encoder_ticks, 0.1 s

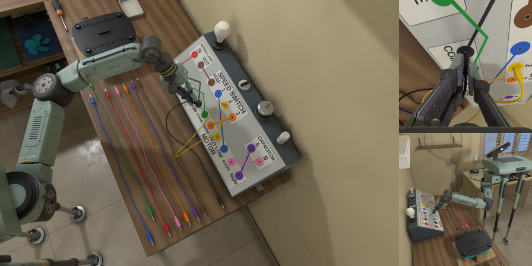R joints -67 93 70 84 -110 -78 -84, 828 138 115, 40 -46 -79, 79 -27 56, 5. Torso joints 555. Base. Camera 531 -303 1008, 26 31 -91, 88 -46 10
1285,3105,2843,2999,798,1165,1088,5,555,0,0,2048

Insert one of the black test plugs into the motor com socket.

1291,3098,2849,2994,807,1172,1090,0,554,0,0,2048
